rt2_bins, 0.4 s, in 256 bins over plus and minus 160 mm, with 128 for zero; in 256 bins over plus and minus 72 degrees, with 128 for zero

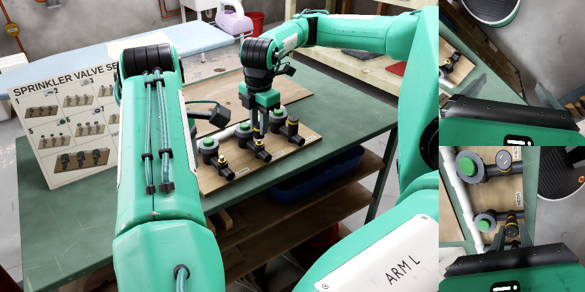R 469 -84 122, 1 0 -100, -85 53 -1, 29. L 500 287 240, 0 0 -100, 0 100 0, 110. Base. Camera 243 625 629, 35 -71 -61, -92 -39 -8

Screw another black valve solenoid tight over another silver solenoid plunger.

0 128 128 122 128 128 128 206 128 128 128 128 128 128 0 128 128 128
